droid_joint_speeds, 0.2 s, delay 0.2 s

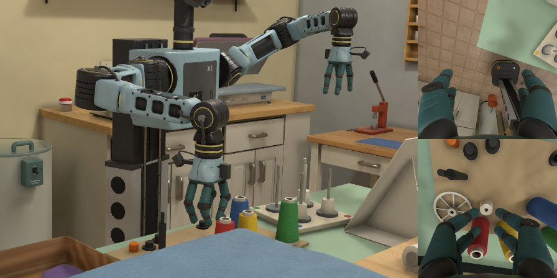R joints 94 84 -100 90 91 -84 -80, 432 -501 102, 0 1 -100, 6 100 1, 26, tips 19 -21 131, 19 21 132, -19 21 131, -19 -21 132. L joints 141 57 -123 98 117 -99 126, 449 298 316, 0 0 -100, 0 -100 0, 112, tips 19 66 131, 19 -66 131, -19 -66 131, -19 66 131. Torso joints 706. Base. Camera 1075 -1655 524, -48 86 -19, 87 49 3

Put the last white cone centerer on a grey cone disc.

[-0.01, 0.00, 0.00, 0.00, 0.00, 0.00, 0.00, 0.77, 0.000, 0.000, 0.000, 0.000, 0.000, 0.000, 0.000, 0.000, 0.000, 0.000, 0.000, 0.000, 0.00, 0.00, 0.00, 0.00, 0.00, 0.00, 0.00, 0.00, 0.000, 0.000, 0.000, 0.000, 0.000, 0.000, 0.000, 0.000, 0.000, 0.000, 0.000, 0.000, 0.000, 0.000, 0.000, 0.00]
